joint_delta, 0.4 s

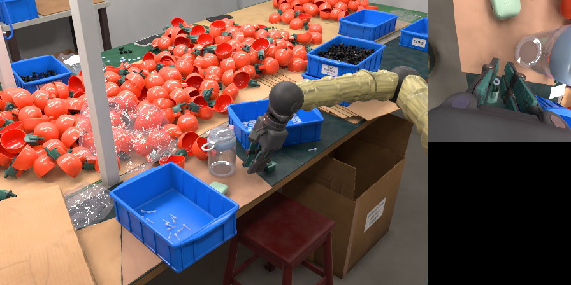R joints 127 102 61 137 -105 -90 7, 493 -510 48, 31 -11 -94, 44 -86 25, 15. Torso joints 440. Camera 600 573 783, 0 -85 -52, -100 1 -2

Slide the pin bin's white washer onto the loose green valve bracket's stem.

R499509501503499499492498
